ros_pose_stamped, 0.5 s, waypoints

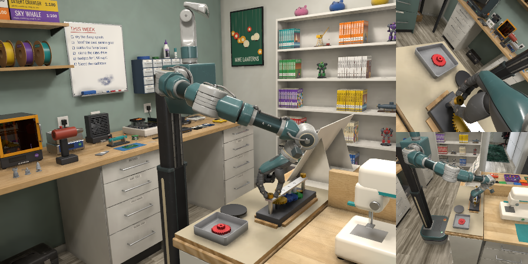R 542 -229 116, -1 0 -100, -96 -29 1, 16, tips 15 30 124, 24 61 126, 6 61 126, -10 40 66, -22 39 60. Base. Camera 990 -1192 550, -59 78 -20, 80 60 -5
pose: {position: {x: 0.5424, y: -0.2286, z: 0.1161}, orientation: {x: 0.803, y: -0.595, z: -0.005, w: 0.004}}
gripper: {position: 0.0161}
thumb: {thumb_x: 0.0148, thumb_y: 0.0299, thumb_z: 0.1244}
index: {index_x: 0.0239, index_y: 0.0610, index_z: 0.1260}
middle: {middle_x: 0.0063, middle_y: 0.0610, middle_z: 0.1258}
ring: {ring_x: -0.0099, ring_y: 0.0400, ring_z: 0.0659}
little: {little_x: -0.0215, little_y: 0.0388, little_z: 0.0598}
base: {forward: 0.0000, left: 0.0000, turn_left: 0.000}

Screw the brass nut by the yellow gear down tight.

pose: {position: {x: 0.5429, y: -0.2285, z: 0.1140}, orientation: {x: 0.648, y: -0.762, z: -0.001, w: 0.003}}
gripper: {position: 0.0001}
thumb: {thumb_x: 0.0167, thumb_y: 0.0505, thumb_z: 0.1176}
index: {index_x: 0.0215, index_y: 0.0494, index_z: 0.1221}
middle: {middle_x: 0.0052, middle_y: 0.0506, middle_z: 0.1208}
ring: {ring_x: -0.0099, ring_y: 0.0401, ring_z: 0.0613}
little: {little_x: -0.0200, little_y: 0.0396, little_z: 0.0553}
